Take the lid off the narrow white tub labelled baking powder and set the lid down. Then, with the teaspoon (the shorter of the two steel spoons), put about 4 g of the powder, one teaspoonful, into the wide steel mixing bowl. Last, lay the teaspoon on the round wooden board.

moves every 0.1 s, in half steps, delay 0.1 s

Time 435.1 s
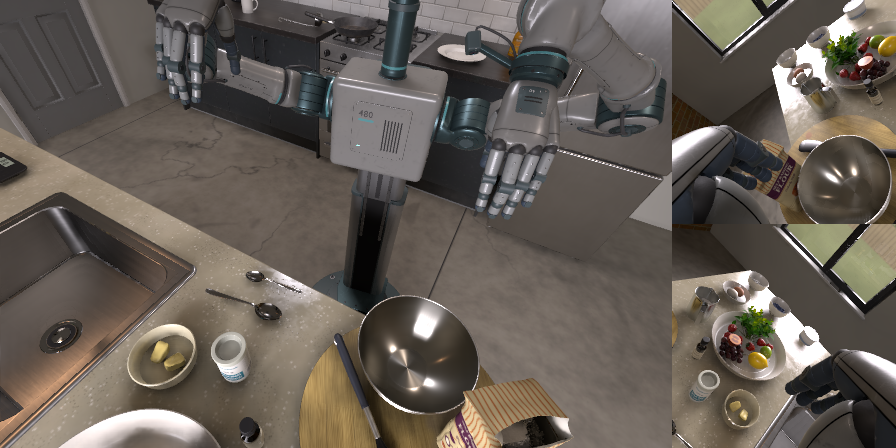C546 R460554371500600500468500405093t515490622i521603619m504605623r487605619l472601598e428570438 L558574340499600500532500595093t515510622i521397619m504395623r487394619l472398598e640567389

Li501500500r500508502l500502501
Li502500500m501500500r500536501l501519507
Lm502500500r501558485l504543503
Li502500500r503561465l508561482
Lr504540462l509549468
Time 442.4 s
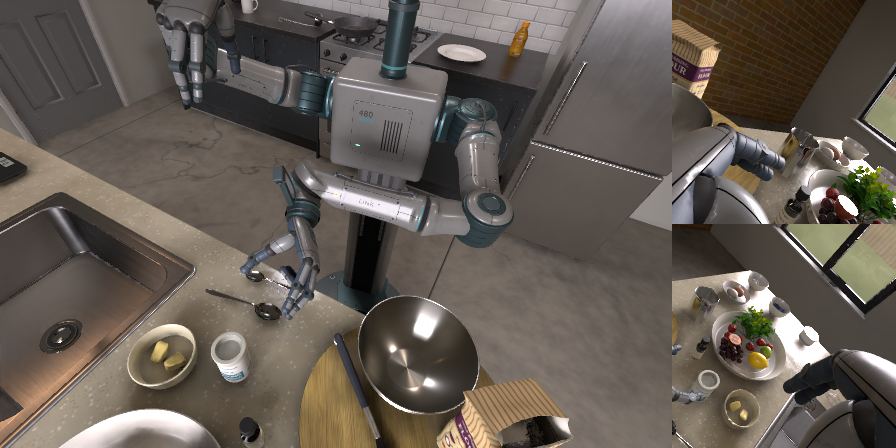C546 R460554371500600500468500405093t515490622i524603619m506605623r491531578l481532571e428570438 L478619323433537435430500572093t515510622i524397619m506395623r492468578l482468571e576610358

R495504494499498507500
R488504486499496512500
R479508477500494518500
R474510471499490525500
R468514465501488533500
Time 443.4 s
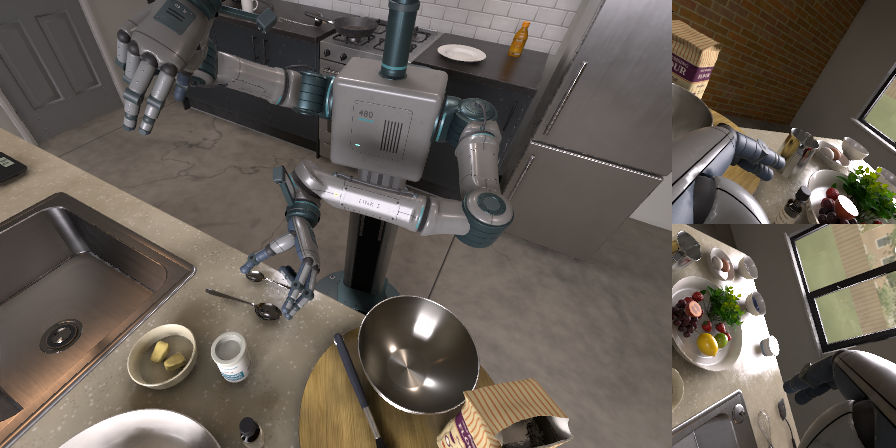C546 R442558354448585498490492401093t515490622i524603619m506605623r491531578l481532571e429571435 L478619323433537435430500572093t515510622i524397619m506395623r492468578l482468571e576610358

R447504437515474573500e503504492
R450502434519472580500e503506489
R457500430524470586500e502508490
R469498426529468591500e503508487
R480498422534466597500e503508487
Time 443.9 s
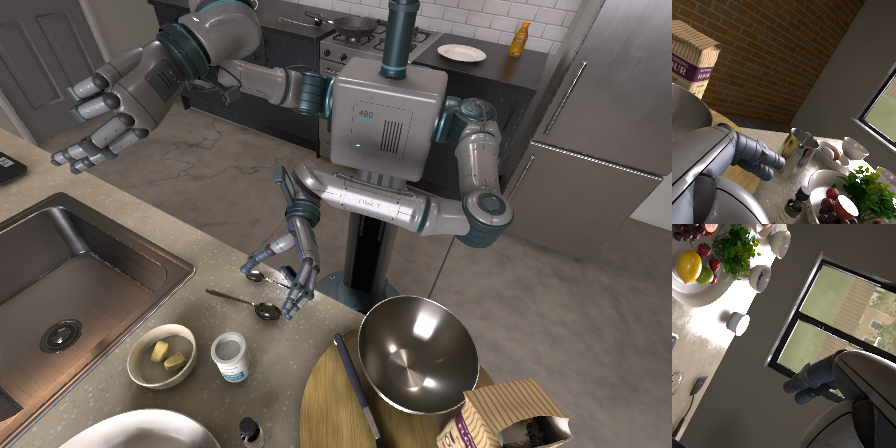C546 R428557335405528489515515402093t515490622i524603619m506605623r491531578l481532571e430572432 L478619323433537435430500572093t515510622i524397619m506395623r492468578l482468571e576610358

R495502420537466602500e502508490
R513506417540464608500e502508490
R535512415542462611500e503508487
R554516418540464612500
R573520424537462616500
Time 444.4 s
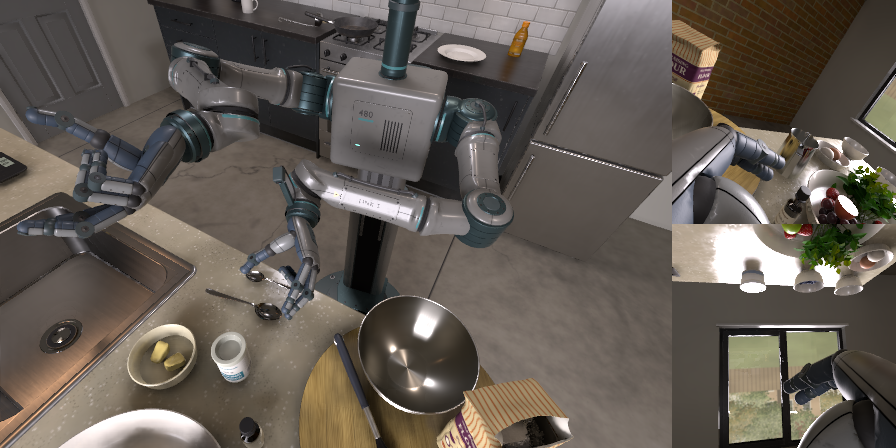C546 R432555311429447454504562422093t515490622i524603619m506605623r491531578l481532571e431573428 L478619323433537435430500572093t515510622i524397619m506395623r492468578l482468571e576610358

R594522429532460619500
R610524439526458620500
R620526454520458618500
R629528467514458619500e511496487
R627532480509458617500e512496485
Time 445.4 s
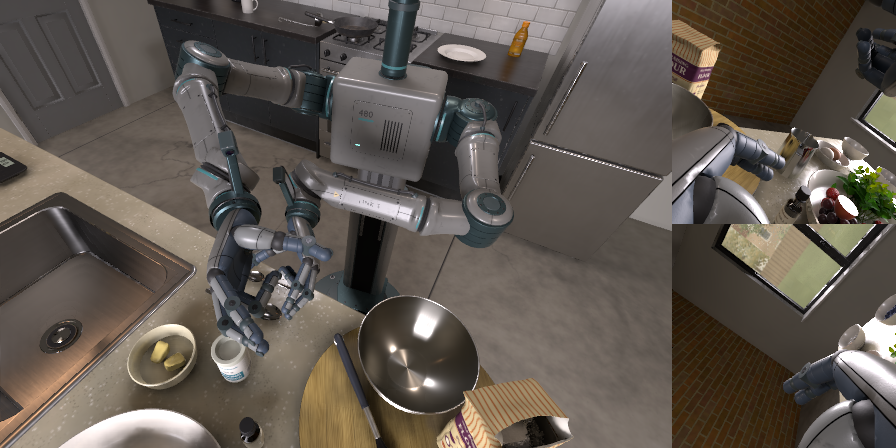C546 R494577293587506450450507414093t515490622i524603619m506605623r491531578l481532571e438571420 L478619323433537435430500572093t515510622i524397619m506395623r492468578l482468571e576610358

R517574516513472581500e511500487
R497572515516478575500e508504489
R478568514517484568500e508504489
R467558515518488561500e508502489
R458550515519492553500e506504490
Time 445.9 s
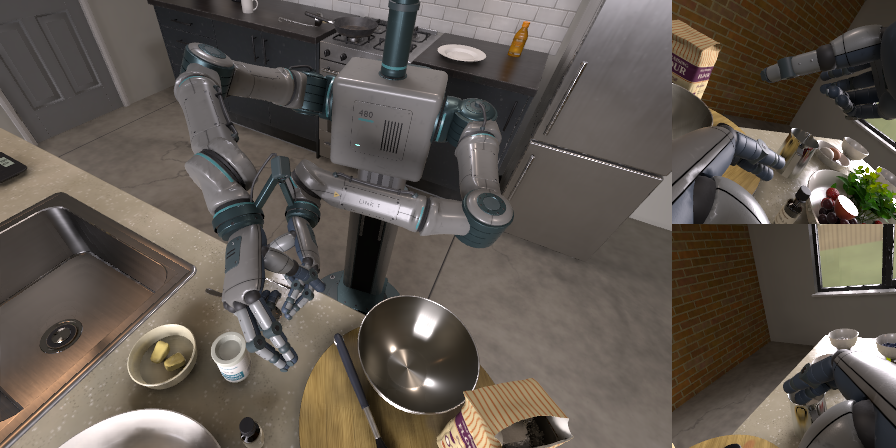C546 R494599298567570474473490404093t515490622i524603619m506605623r491531578l481532571e440571417 L478619323433537435430500572093t515510622i524397619m506395623r492468578l482468571e576610358

R451542514519498546500e504504491
R447534514520502544500e504506491
R446526512517504541500e504506494
R446520512515504537500e504506494
R447516511515506533500e505504493
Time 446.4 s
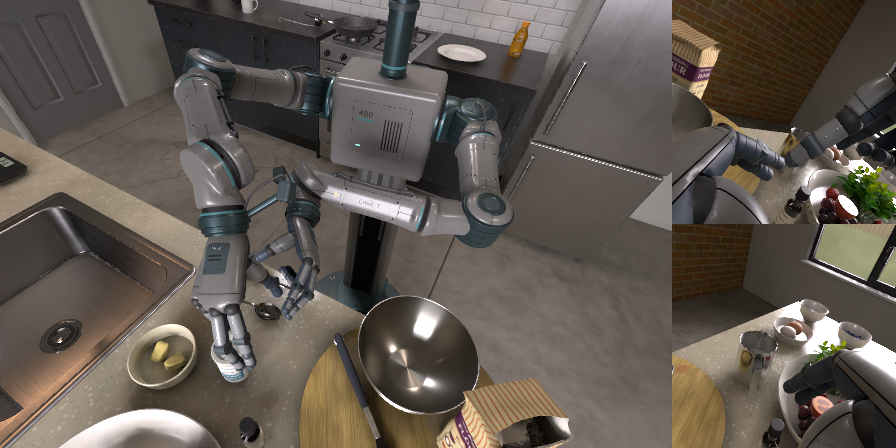C546 R479610302531594488476496403093t515490622i524603619m506605623r491531578l481532571e441572415 L478619323433537435430500572093t515510622i524397619m506395623r492468578l482468571e576610358

R452510511512506528500e504504494
R455506509510506524500e502504495
R460504509509506522500e502504495
R466502508507506519500e503502496
R471500506506506515500e503502496
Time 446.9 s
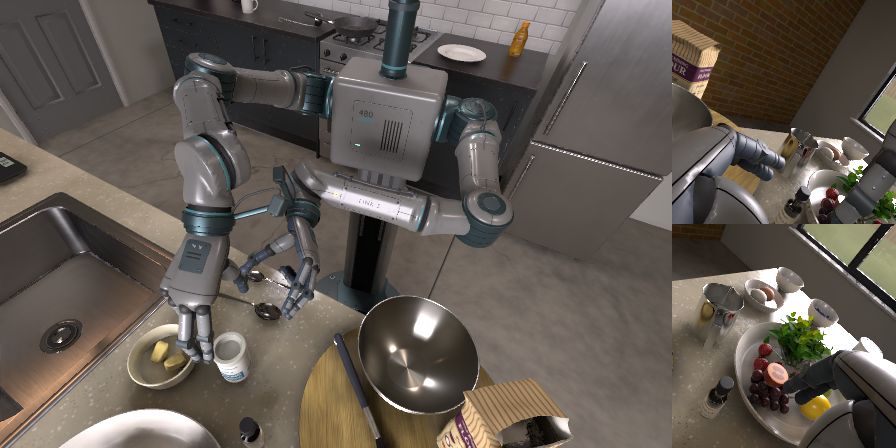C546 R465612306507600497470500404093t515490622i524603619m506605623r491531578l481532571e442574414 L478619323433537435430500572093t515510622i524397619m506395623r492468578l482468571e576610358

R479498504505504511500e503502496
R488500504504502507500
hold
R498500501
hold
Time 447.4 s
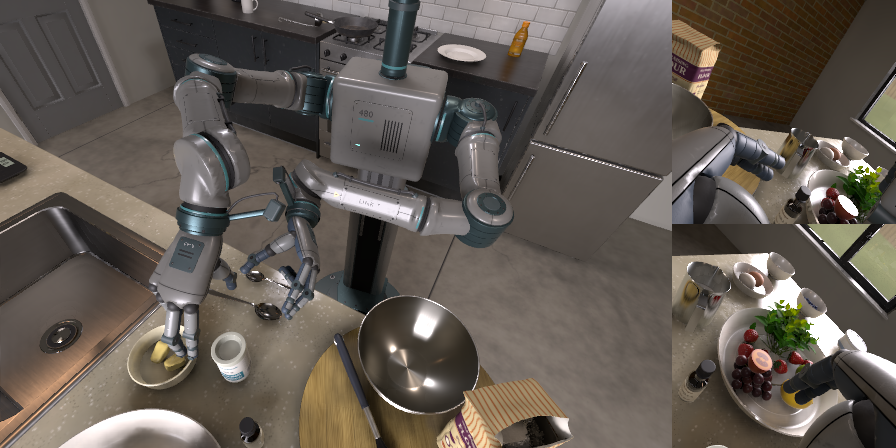C546 R461612307500600500468500405093t515490622i524603619m506605623r491531578l481532571e442574413 L478619323433537435430500572093t515510622i524397619m506395623r492468578l482468571e576610358

hold
R500516500t500512500i500490503m500488500 L499512498t500488500i500510503m500512500
R500536500 L495528496
R499556498t500511500m500489500 L492548493t500489500m500511500
R499566498t500506500i500498500m500497500r500500499e490526498 L488562490t500496500i500504501
R500558500t501525498i499488501m500487499r500499496l501499497e490526498 L486566485t500494500i499503501m500503500r500500499l501500499
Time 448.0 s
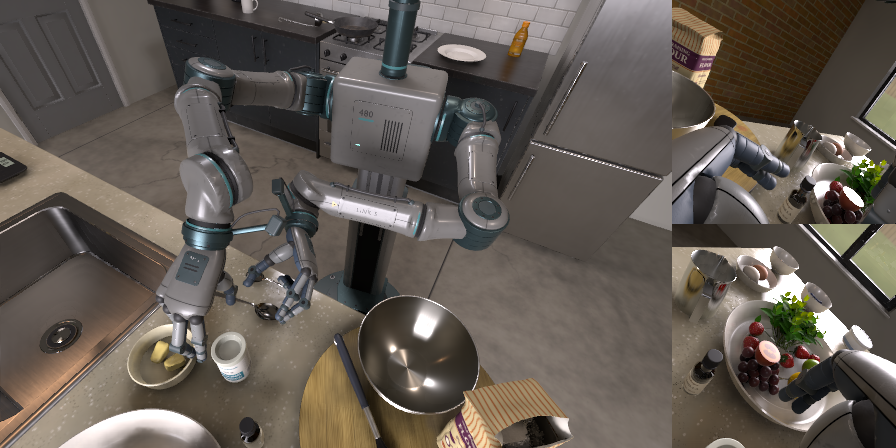C546 R461621307500600500468500405077t515502622i524594622m506593623r491531578l481532571e441576413 L477626322433537435430500572076t515498622i524406622m506407623r492468578l482468571e575613358

R502540499t500510500i500494501m500495500r500500499l501500499 L483560484t501480499i499509501m500509499r500501496l501501497
R500520500t501524497i499486502m500487499r500499496l501500497 L485546488t500494500i500504501m500504500r500501499l501500500
R501506502t499486500i500505499m500507500r500501502l500501502 L491528491t500505500i500498500m500498500
Rm500507500 L495514496r500500502l500499502
R500498500500502500500l500501502
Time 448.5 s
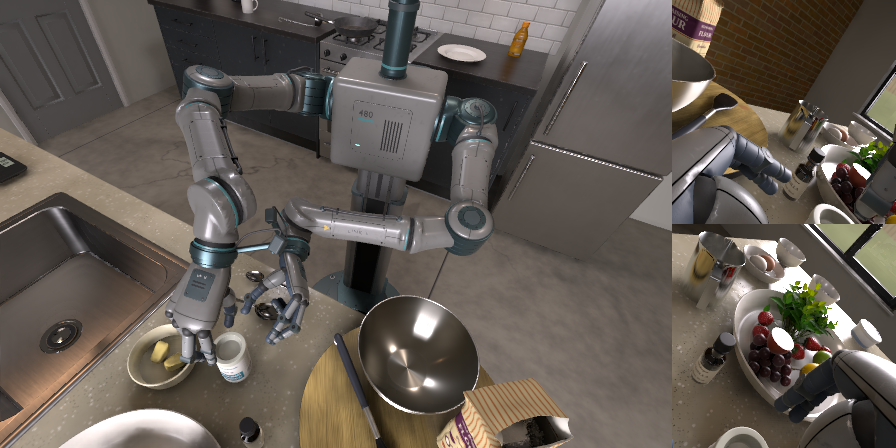C546 R461628307500600500468500405055t515516622i523586623m506586623r492531576l481532569e440579413 L473639318434537435430500572066t515492622i524410623m506411623r492469578l482468570e572621361

Rt500492500l501500501 L500500500
hold
L499500498t500498500i500501500m500501500
L492506493t500492500i500504501m500504500r500500498l501500499
L484516486t500499500i500499500m501500500r500500499l501500500e487516509
L475528477i500501500m501500500e476524515
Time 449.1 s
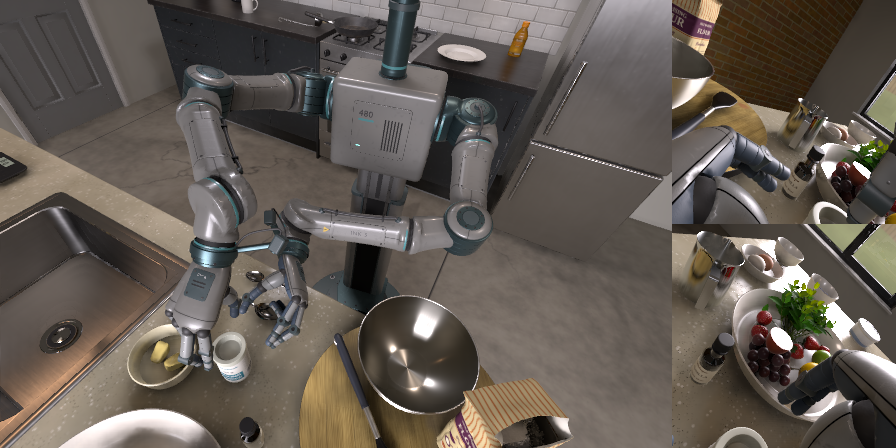C546 R461628307500600500467500406074t515503622i523591622m506592623r492532578l482532571e440579413 L472640318433537435430500572070t515494622i523409623m506410623r492469578l482468570e571621361

L467536470m500499500l500500501
L466538468
L469532471
L477524478
L486514485
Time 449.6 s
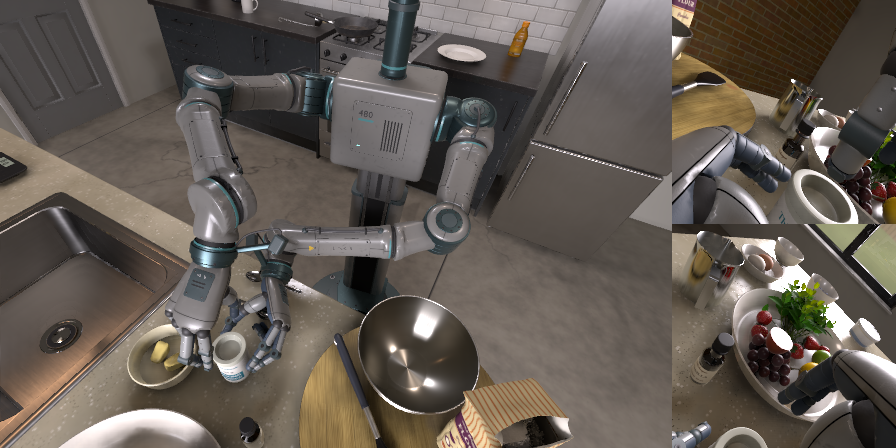C546 R461628306500600500467500406074t515503622i523591622m506592623r492532578l482532571e440579413 L465648311434537435430500572070t515495622i523410623m506410623r492469578l482468570e563626366

L492506493
hold
L500500500
hold
Rt500499500i500502500m500501500 Lt500493500i500509501m500506500
Lt500487500i500515501m500512500
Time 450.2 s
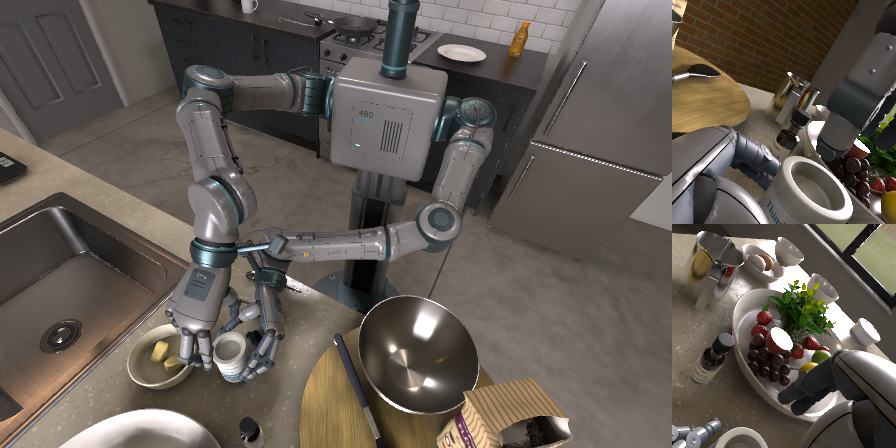C546 R461628306500600500467500406074t515503622i523591622m506592623r492532578l482532571e440579413 L462650308433537435430500572070t515495622i523410623m506410623r492469578l482468570e560627367

Li500513500m500512500
Rm500501500 Lm500507500
Lt500507500i500492500m500505500
Lt500496499i500498500m500504499r500500499l501500499
Lt501484497i499505500m500509498r500501496l501501497
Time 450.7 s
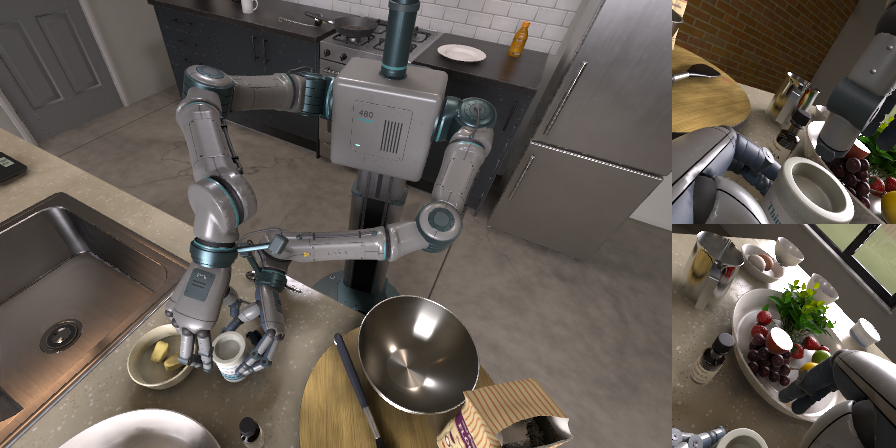C546 R461628306500600500467500406076t515502622i523593622m506593623r492532578l482532571e440579413 L462650308433537435430500572054t515489623i524418623m506422623r492469578l482468570e560627367

Lt502474494i499513499m500513496l502501496
R500502500 Lt501478495m500514496r500501496l502501496
R503512501 Lt501475494i499512499m500519495r500501496l502500496
R505524502 Lt501474494i499512499m499519495r500501496l501501496
R506534504 Lr500501496l501501496
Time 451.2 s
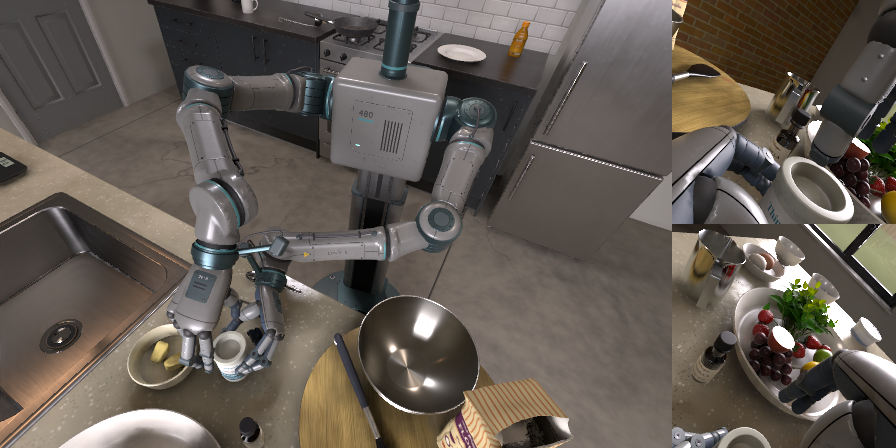C546 R461630307500600500467500406076t515502622i523593622m506593623r492532578l482532571e440580413 L462650308433537435430500572048t515486622i523423623m507423623r492470573l483469565e560627367

R505540504 Lt502473493r500501496l501501496
R504534503 Lt502472493r500501496l501500497
R501528502 Li500510499r500501496
R500524500 Lt501472493r500501496l500499498
R500520500e496514500
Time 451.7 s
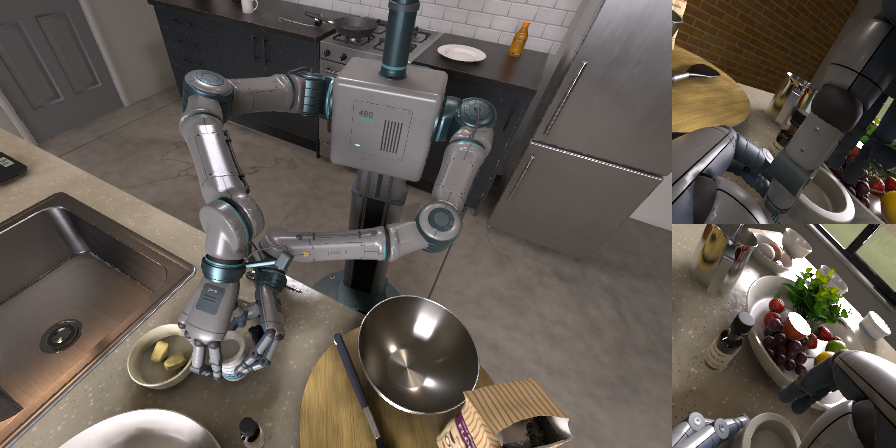C546 R462639307500600500467500406076t515502622i523593622m506593623r492532578l482532571e439582413 L462650308433537435430500572048t516486622i523424623m506424623r492472568l484470559e560627367

hold
R500502500 Lr500500497l500499499
hold
hold
Rt500506500i500494501m500494500
R501500502t500512500i500488501m500488500
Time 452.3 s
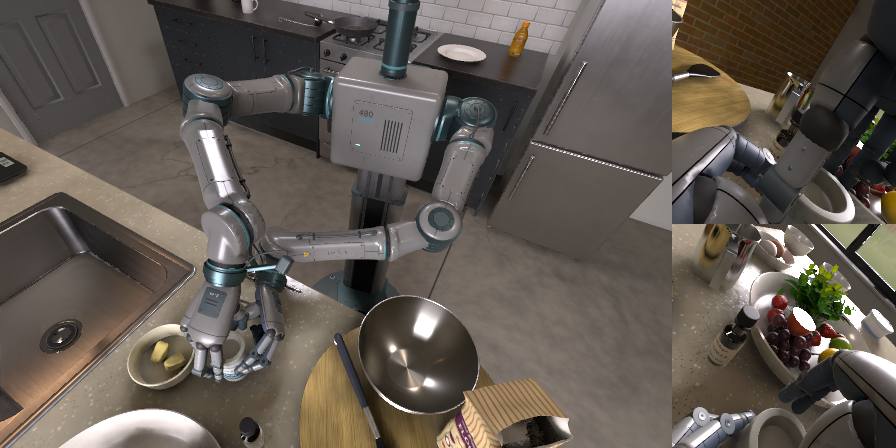C546 R462641307500600500467500406076t515502622i523593622m506593623r492532578l482532571e439584412 L462650308433537435430500572048t516487622i523424623m506424623r492472565l483469557e560627367

Rt500512500m500488500 Lr499499498
R499500503t500509500i500489500m500488500
Rt500501500i500501500m500498500
Rt501510499i500497500m500494499r500499496l501500497
Rt501521496i499492500m500489497l501499496
Rt501524496i499488500m500486497r500499496l502499496
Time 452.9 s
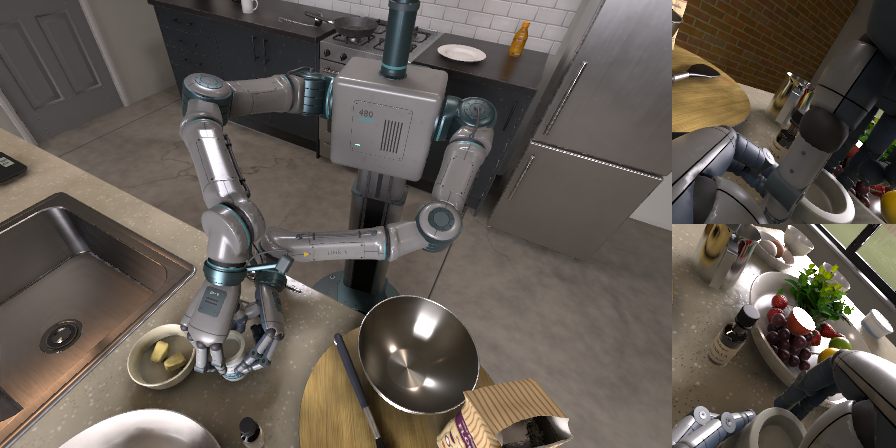C546 R462641308500600500467500406058t515510622i524583623m506584623r492532578l482532570e439583413 L462650308433537435430500572048t515487622i523424623m506424623r492471564l483469556e560627367

Rt501526494i499484499m500482496r500499496l502499496 L500500500
R500498500t502526494r500499496l502500496
R500494500r500499496l501499496
R500488500i498486499r500499496l501499496
R500482500
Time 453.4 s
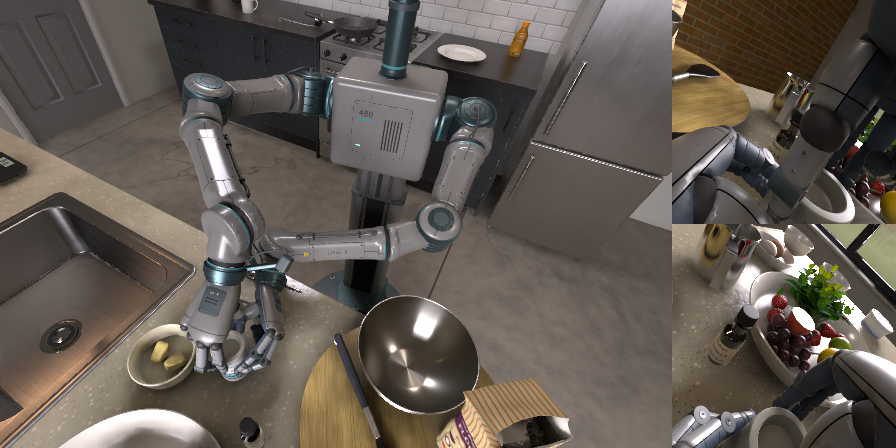C546 R462641308500600500467500406055t515512622i524581623m506582623r492530572l484531562e439583413 L462650308433537435430500572048t516487622i524424623m506424623r492471564l483469556e560627367

R500476500t502527494r500499496l500500497
R500466500 Lt499472493m500516496
R502458499r500499496l500500498
R501478502500500500500r500500496l500501498
hold
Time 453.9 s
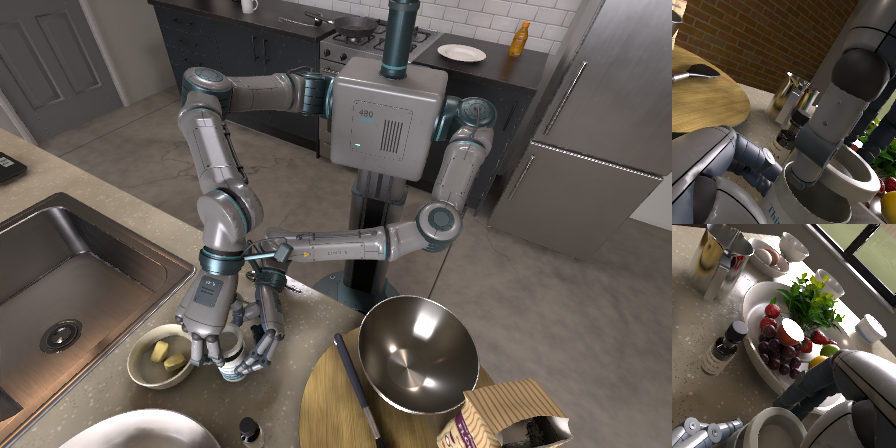C546 R462634308500600500467500406055t515512622i524581623m506582623r492528567l483530558e439580413 L462650308433537435430500572048t515486622i524424623m507424623r492471564l483469556e560627367

hold
Rr500500497
hold
hold
hold
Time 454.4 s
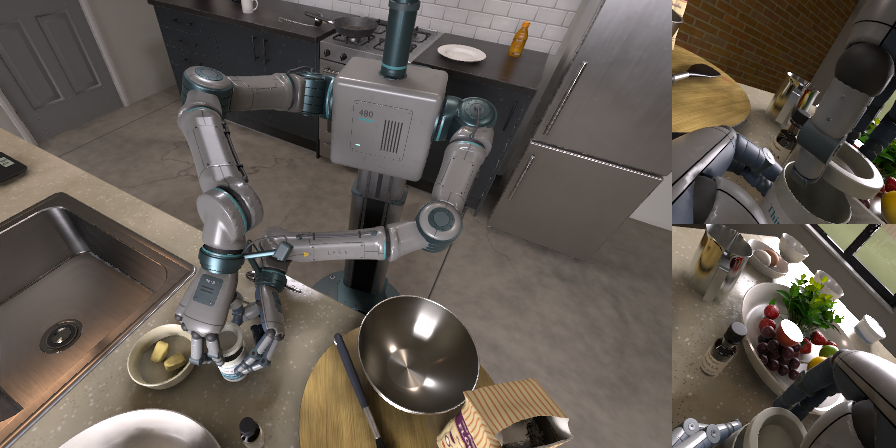C546 R462634308500600500467500405055t515512622i524581623m506582623r492529564l483531557e439580414 L462650308433537435430500572048t515486622i524424623m507424623r492471564l483469556e560627367

hold
hold
Lt501480496i499507499m499512497r500500499
Lt500494499i500502500m500504499r500500499
Lt500501500i500499500m500499500r499500500
Lt500504500i500497500m500497500r499500500
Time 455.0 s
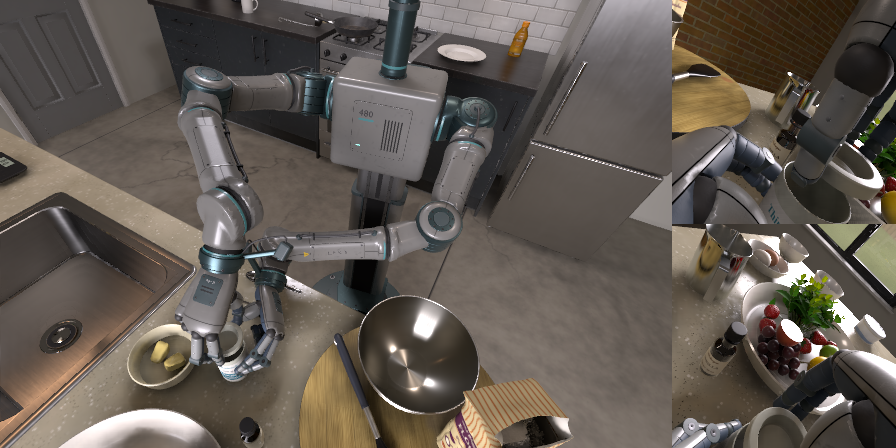C546 R462634308500600500467500405055t515512622i524581623m506582623r492529564l483531556e439580414 L462650308433537435430500572049t515487622i524423623m506423623r492472564l483469556e560627367

Lt500505500i500494500m500494500r500500501l500500501
Lt500511499i500486499m500487499r500499505l500500506
Lt500506500i500490500m500490500r500499506l500500509
Lt500502500m500494500l500500510
Lt500498500i500501500m500499500r500498508l500499505
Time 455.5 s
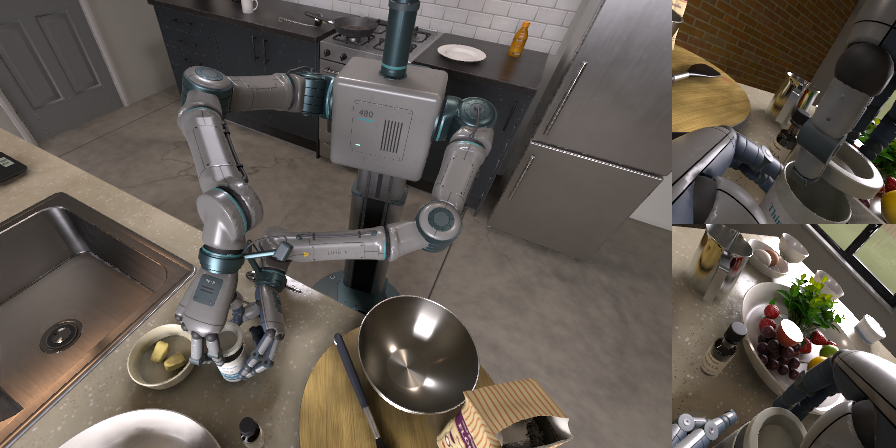C546 R462634308500600500467500405055t515512622i524581623m506582623r492529564l483531556e439580414 L462650308433537435430500572071t515496622i524411623m507411623r492471569l482469561e560627367

Li500501500m500501500l500498504
Lr500499503l500499502
Lt500499500r500499502l500500504
L501498502
L510490511l500500502
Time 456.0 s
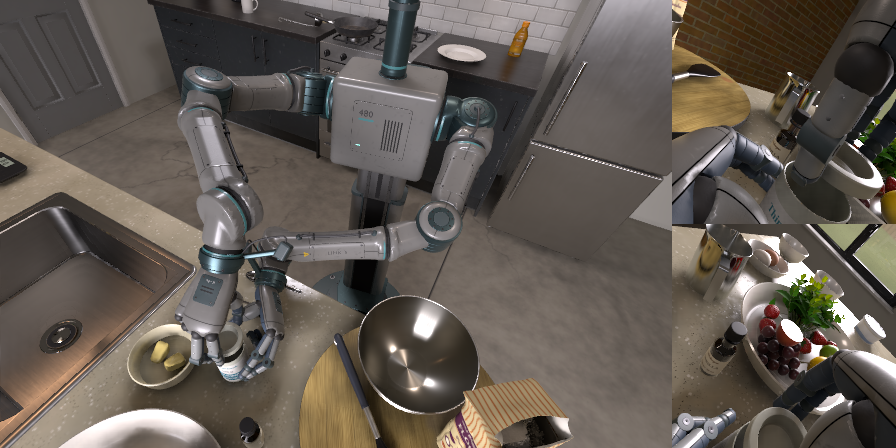C546 R462634308500600500467500405055t515512622i524581623m506582623r492529564l483531556e439580414 L462650308433537435430500572068t515494622i524411623m507411623r492469577l482468569e560627367

L522480520l500500501
L533466530e536490482
L540452538e543484478
L543444541505502502500e548476475
L541442540510506506500e550476479
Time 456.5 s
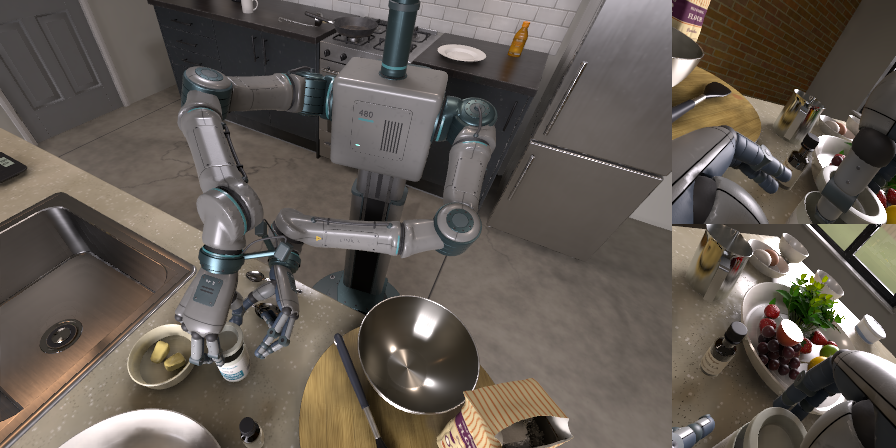C546 R462634308500600500467500405055t515512622i524581623m506582623r492529564l483531556e439580414 L470642316433538436431500572068t515494622i524411623m507411623r492468578l482468570e568624363

L530452532517510511500e552490487
R499500503 L522466525524514517500
R495502516500496500500 L517474520527516518500
R488502533500494500500 L516476519527518518500
R477506557500492500500e457506552 L515476521527518518500
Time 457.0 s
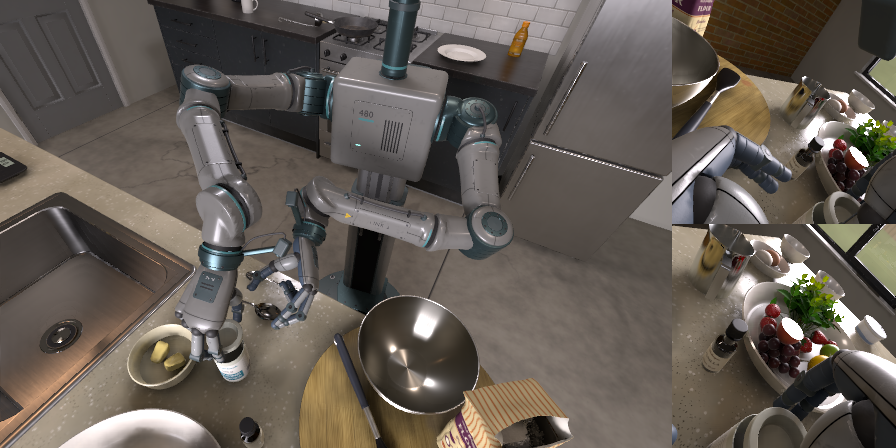C546 R462634310500600500469500405055t515512622i524581623m506582623r492529564l483531556e438580415 L477631324421539453441476577068t515494622i524411623m507411623r492468578l482468570e581622360

R473508575500488500500e447512568 L515476521526518516500
R470512585500486500500e446514582 L515474519526518516500
R469516588502484499500e450520586 L515476519527516518500
R469524588502484499500 L516478519527516518500
R468526586502486499500 L516478519526518516500
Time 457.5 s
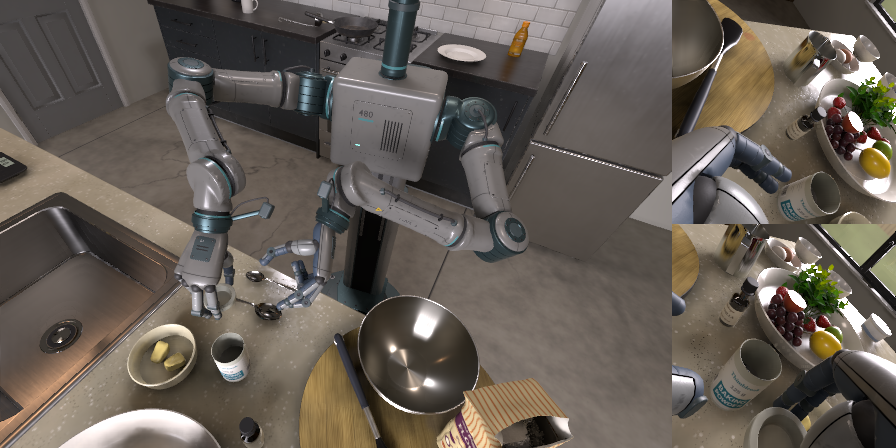C546 R454637332500600499481499402055t515512622i524581623m506582623r492529564l483531556e424583434 L480624331409535476460448575068t515494622i524411623m507411623r492468578l482468570e592627361

R469528588502486499500 L515478519526518516500
R469528588502486499500 L515478519525516518500
R468532586502486499500 L515478519525516518500
R469538584502486499500 L515480519526518516500e526504507
R472542577502486499500 L513482516523514513500e530492501
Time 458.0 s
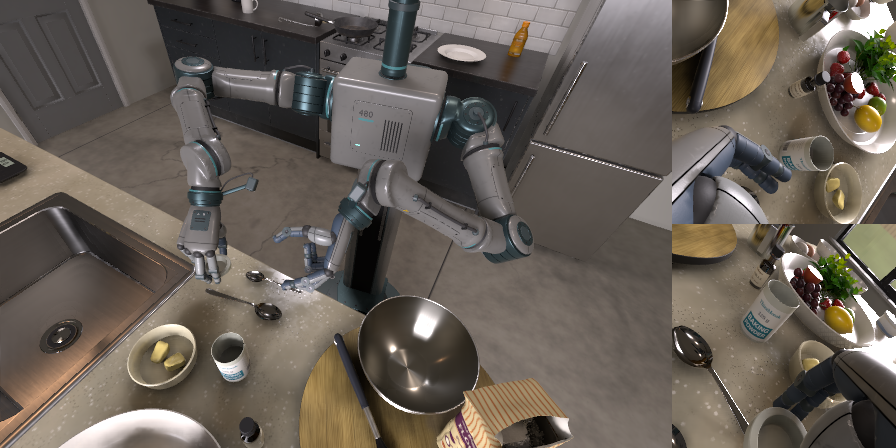C546 R445645356500600499494499400055t515512622i524581623m506582623r492529564l483531556e417592461 L484618337403522499482425564068t515494622i524411623m507411623r492468578l482468570e599632365

R478544566502488499500 L510486511514510511500e525490501
R485544541 L505494506507506505500e513494500
R492542520501496502500 Le504498500
R496536506
R498526501
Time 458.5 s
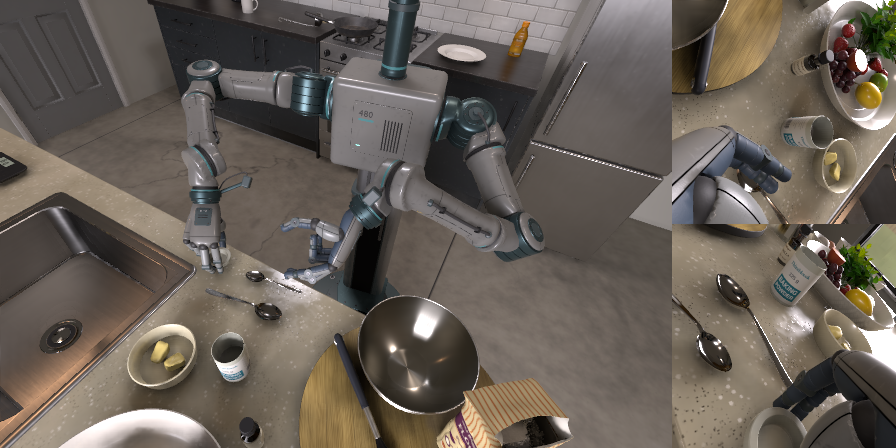C546 R441657368500600500502500400055t515512622i524581623m506582623r492529564l483531556e419600477 L486615340402516507491419558068t515494622i524411623m507411623r492468578l482468570e604631365

R500516500
hold
R500502500
hold
hold
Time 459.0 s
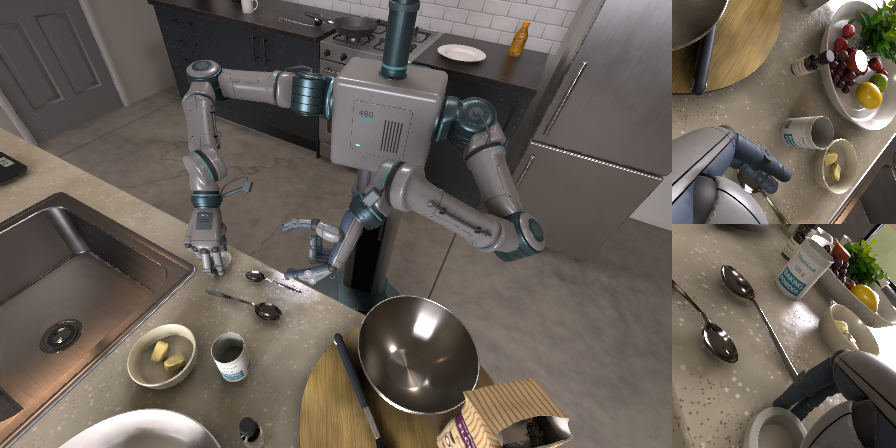C546 R441659368500600500502500400055t515512622i524581623m506582623r492529564l483531556e419600477 L486615340402516507491419558068t515494622i524411623m507411623r492468578l482468570e604631365

Rt502526494i498487499m500484497
Rt501513498i499494500m500492499r500500499
Rt500499500i500501500m500501500r500500501
Rt500497500i500502500m500502500r499500500
Rt500495500i500504500m500504500r500500499
Rt500493500i500506500m500505500r500500503l500500504
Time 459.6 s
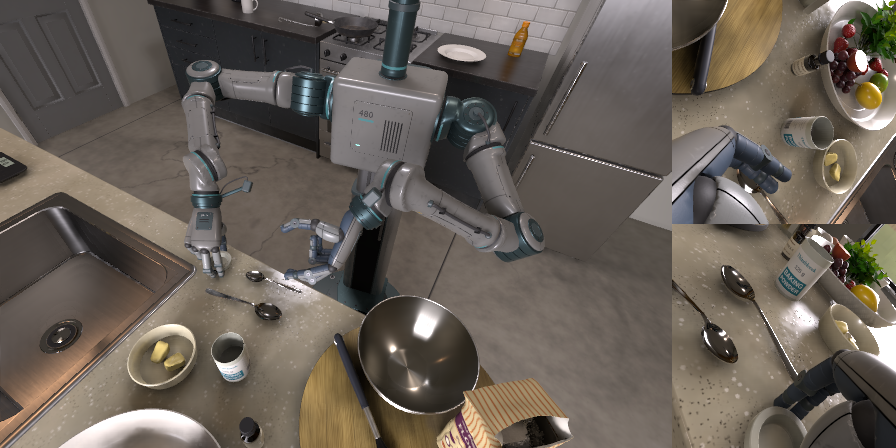C546 R441659368500600500502500400058t515511622i524583623m506585623r492529565l483531557e419600477 L486615340402516507491419558068t515494622i524411623m507411623r492468578l482468570e604631365

Ri500506500m500505500r500501507l500500505
Rt500494500i500502500m500502500r499501506l500500505
Rt500496499l500501508
R500492500r499501503l500501505
R500478500t500502500i499500500m500499500r500502507l500501508
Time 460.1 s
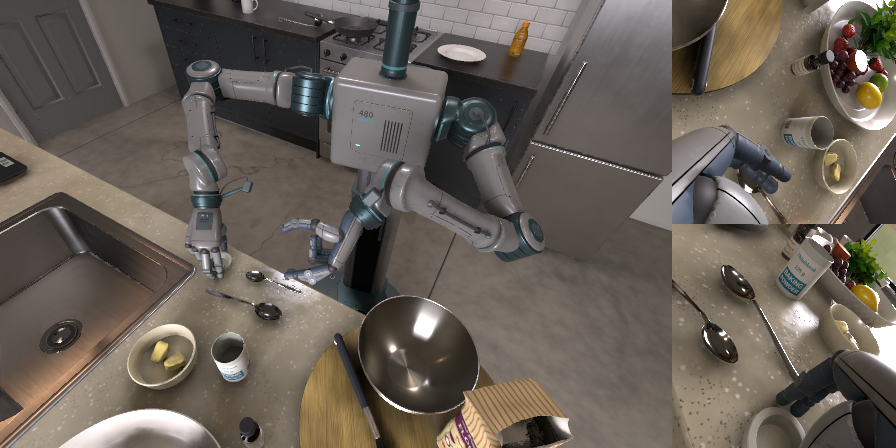C546 R441659368500600500502500400070t515505622i524589623m506589623r492530571l483531563e419600477 L486615340402516507491419558068t515494622i524411623m507411623r492468578l482468570e604631365

R511464495500504500500t501515500i499496501m500494500r500501503l500501504
R528456488500510500500t501525498i499490501m500488499r500500497l501500499
R549458477500516500500t500502500i500499500m500498500r500500501l500501502
R568468467500522500500t499490500i500504499m500505500
R577472462500524500500l500501502
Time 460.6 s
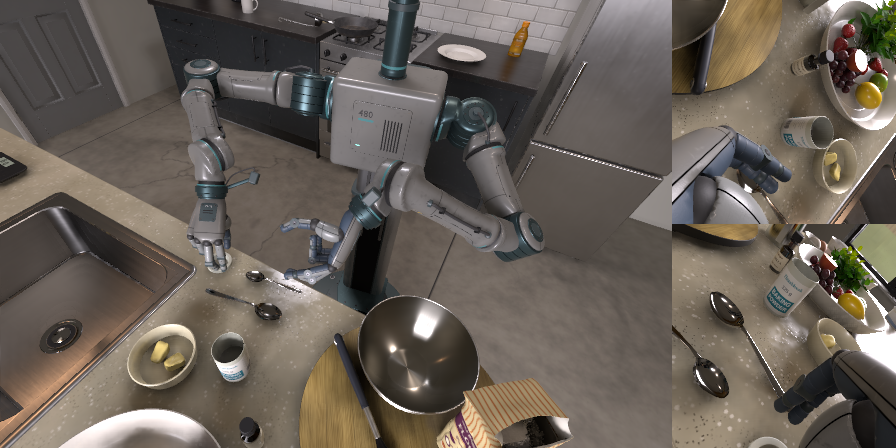C546 R447650366500600500495500400046t516521621i523582624m506581623r492531575l482532567e418598473 L486615340402516507491419558068t515494622i524411623m507411623r492468578l482468570e604631365

R580474463500524500500t500492500l500500502
R577480467500524500500e508468410
R570488471500522500500m500501500e514474414
R550502479499516498500e514478439
R521516489
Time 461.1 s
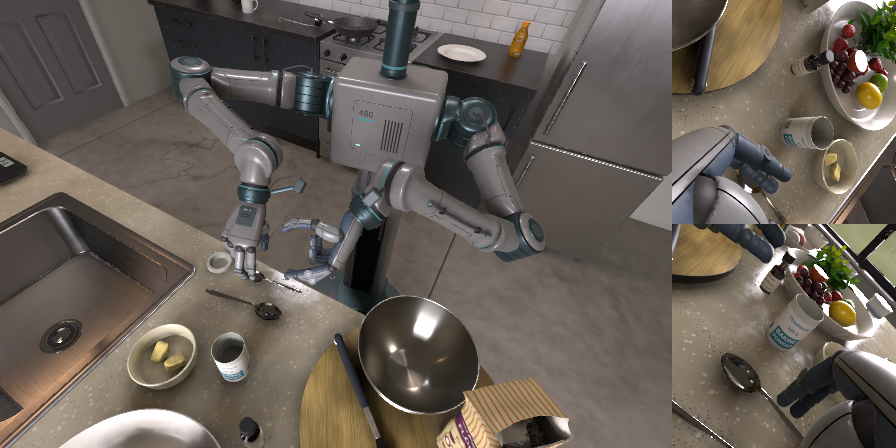C546 R467645357500600501473500404068t515506622i523588622m506589623r492531578l482532570e419588449 L486615340402516507491419558068t515494622i524411623m507411623r492468578l482468570e604631365

R505520497
hold
R500502500500502500500
R500500500
R500500500500500500500
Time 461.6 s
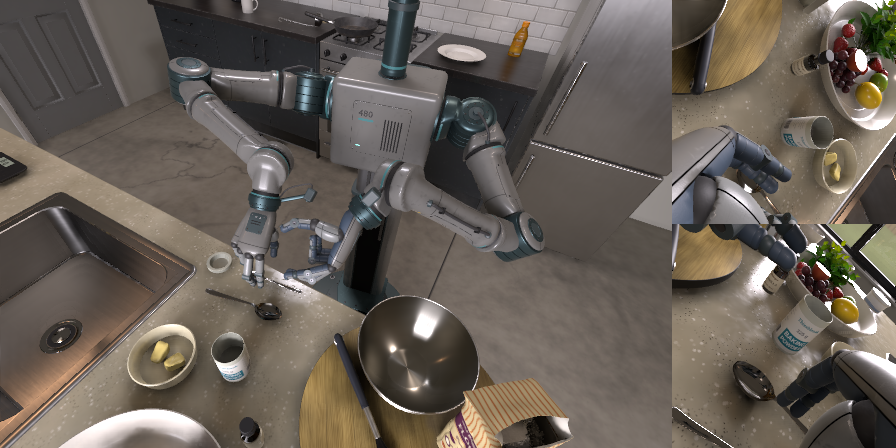C546 R470647355500600500469500405068t515506622i523589622m506589623r492531578l482532570e420587445 L486615340402516507491419558068t515494622i524411623m507411623r492468578l482468570e604631365

Ri500499501m500499500
R498508501t500511500i500485500m500488500
R497522504500502500500i500486500
R497532504t500510500i500490500m500488500
R498534501t500506500i500490500m500487500
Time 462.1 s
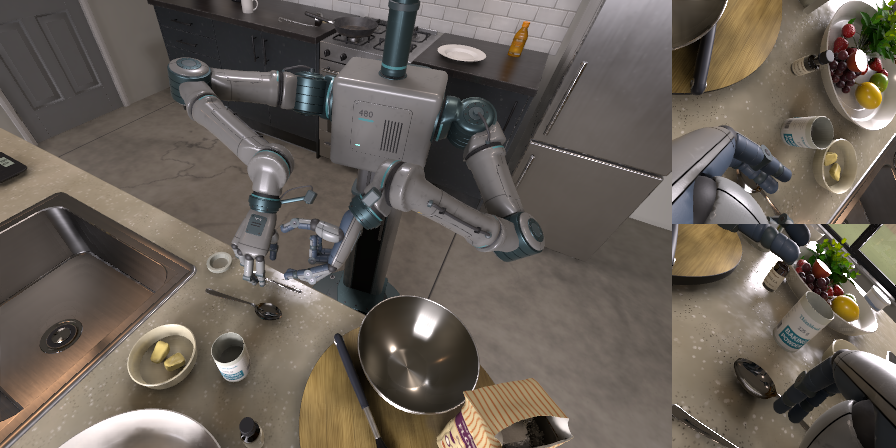C546 R470649355500600500469500405056t515511622i523581623m506583623r492531578l482532570e420588445 L486615340402516507491419558068t515494622i524411623m507411623r492468578l482468570e604631365

R500530500t500504500i500490500m500488500
R500526500t500505500i500493500m500494500
R500520500t500506500i500496500m500496500
R500516500t500509500
R500514500t500503499i500496499m500496499r500500499
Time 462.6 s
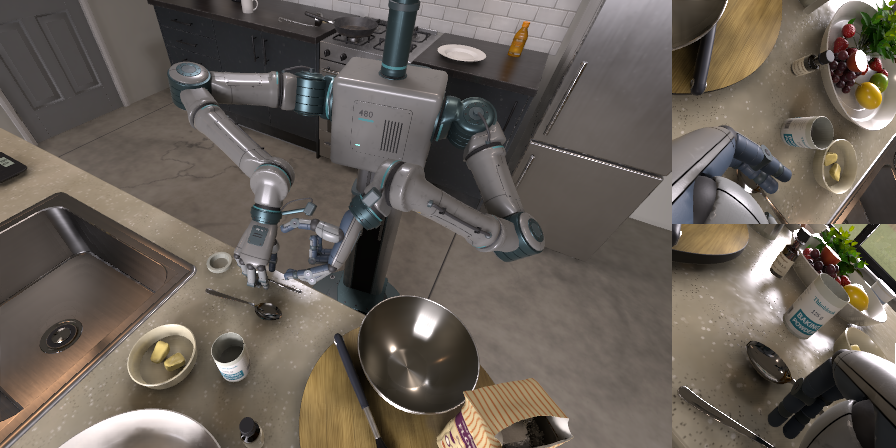C546 R470657355500600500468500405030t515522622i523567623m506567623r492531578l482532570e420590443 L486615340402516507491419558068t515494622i524411623m507411623r492468578l482468570e604631365

R500512500t501512496i499493498m500493497r500499497l501500498
R500508500t500503499i500499499m500498499r500500499l500500501
Rt501512497i500496499m500496498r500499497l501500498
Rt501517494i499493498m500493497r500499496l501499496
Rt502521492i499490497m499491496l502499496
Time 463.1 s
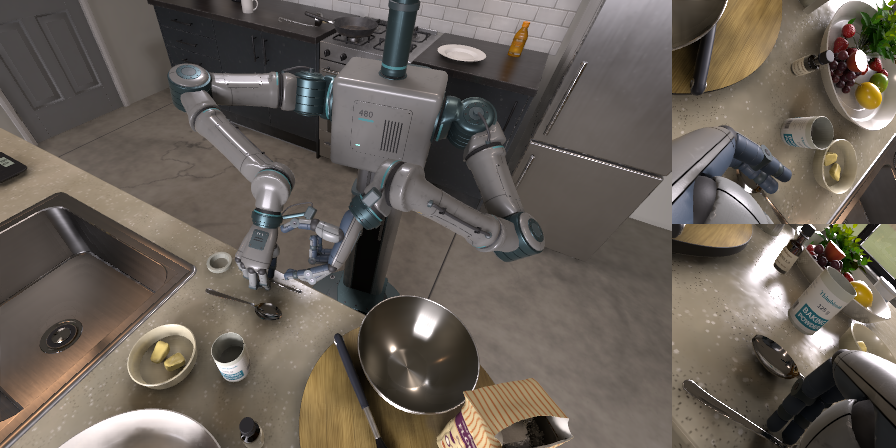C546 R470660355500600500469500405014t516532620i523562622m506561621r492531577l482532569e420591443 L486615340402516507491419558068t515494622i524411623m507411623r492468578l482468570e604631365

Rt501513495i499493499m499494498r500499496l502500496
R500502500t500498502i500498501m500499501r500499496l502500496
R500506500t499489505i501506501m501508503r500499496
R500500500t499489505i501507501m501509503r500499496l501499496
Rt499491503i501508501r500499496l500500498
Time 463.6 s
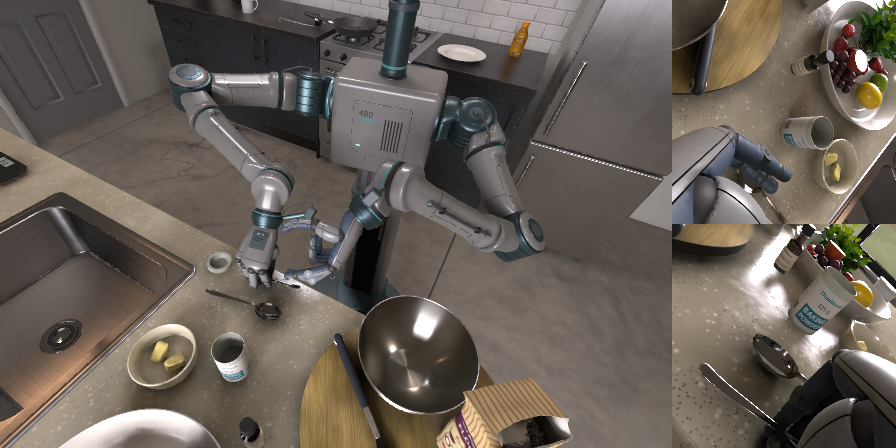C546 R470660355500600500469500405000t516543618i522555621m506556620r492529571l484531562e420591443 L486615340402516507491419558068t515494622i524411623m507411623r492468578l482468570e604631365

Rr500500498l500500501
Rr500501499
Rr499501500l500500503
Rr499501500l500501503
Rm500502501
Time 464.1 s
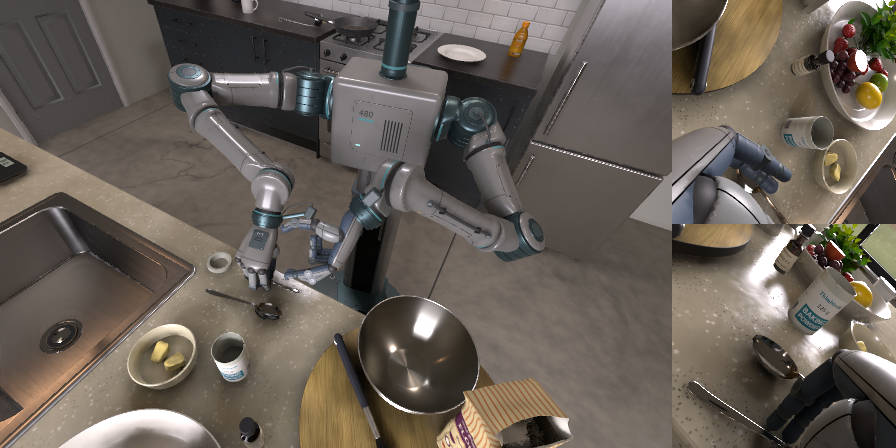C546 R470660355500600500469500405012t515535620i523563622m506562621r492529570l483531561e420591443 L486615340402516507491419558068t515494622i524411623m507411623r492468578l482468570e604631365

Rt500495502i500502501r500501502l500501504
R498502501t500503500i500492499m500493500r500501503l500500504 Lt500488500i500514500m500512500
R496502502t501510497i499488497m500489498r501500500l500500502
R495504503t502518493i498485496m499486496r500499496l501500498 Li500512500m500512500
Rt502517493i498490497m499490496l501500496 Lt500495500i500511500m500512500
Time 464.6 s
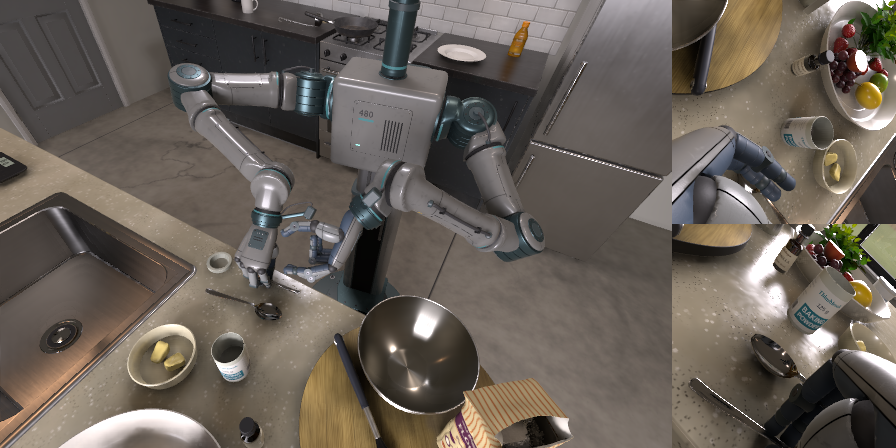C546 R470660356500600500468500405002t516539620i523555621m506555621r492530573l482531565e420591443 L486615340402516507491419558047t515484622i524423623m507421623r492468578l482468570e604631365

Rr500499496 Lt500497500i500504500m500506500
Ri499493497m500495498r500499496l501500496 Lt500496500i500505500m500506500
Rt502511495i499492497m500494498r500499496l501500496 Lt500494500i500503500
Rr500499496 Lt500499500i500502500m500503500
Rt502512495i498492497r500500496 Lt500495499i500505500m500505499r500501499l501500500
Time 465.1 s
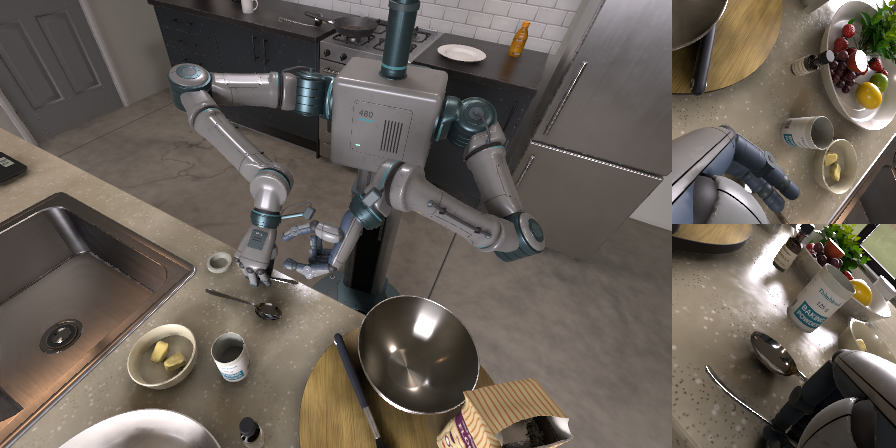C546 R469660356500600500469500405000t516545618i523552620m506550620r492529567l483531558e420591444 L486615340402516507491419558032t515478622i524431623m507431623r492468578l482468570e604631365

Ri498491497m499494498 Li500501500m500501500r499500500l501499501
R500492500t502512495 Lt500490498i499504500m500504499r500501499l501500500
R500480500t502513494m499493497r499500498 Lt500498500i500498500m500498500r500500501l500500501
R502462499501500506500t502514494i498491496m500493497
R502442499506500515500t501508498i498494498m500496499
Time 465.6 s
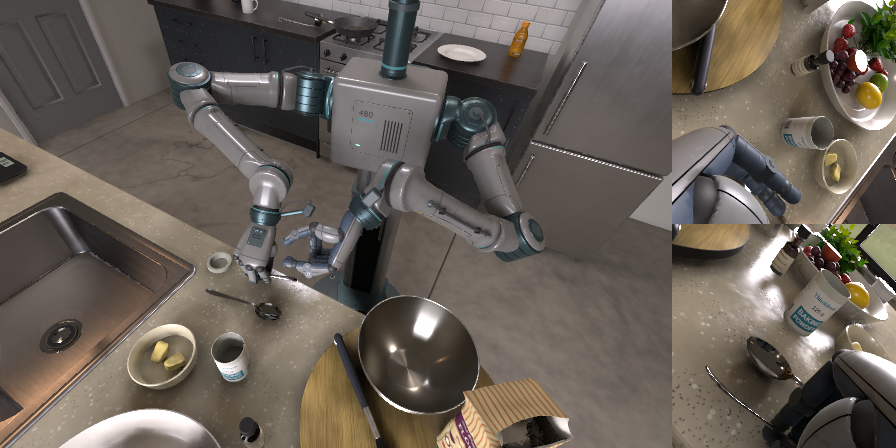C546 R469657356500600500469500405000t516545618i524552620m505549620r492529565l483531557e420590444 L486615340402516507491419558022t515471621i523434623m507434623r492469578l482468570e604631365

R501436497505492518500t500503500i499496499m500499500 Li500499500
R495448496499480512500t500504499i498495498m499497499 Lr500500499
R491466496497470504500
R487476496496466500500t500506498i498494498
R486482494495466498500
